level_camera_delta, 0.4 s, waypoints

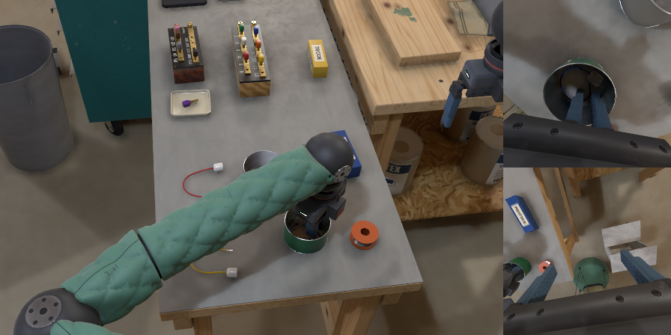R 429 739 748, 0 100 0, 99 0 14, 110. L 141 945 640, 0 100 0, 61 0 80, 14. Camera 970, 1 77 64, 100 -2 0

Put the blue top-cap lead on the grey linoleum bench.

R500500500500500500500 L502512501501502500500
